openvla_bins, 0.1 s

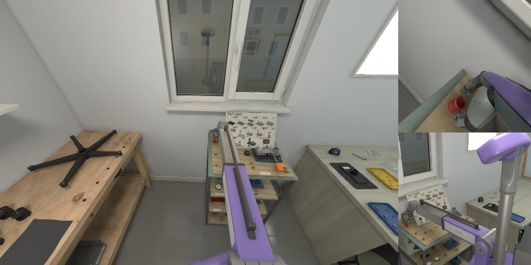R 146 48 1180, 0 81 59, -13 -58 80, 43, tips 15 19 122, 24 76 123, 7 76 123, -9 32 78, -18 32 70. Base. Camera 798, 0 -81 -59

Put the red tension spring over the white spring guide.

128 129 130 128 128 128 116 128 128 128 128 128 128 128 128 128 128 128 128 128 128 128 128 128 128
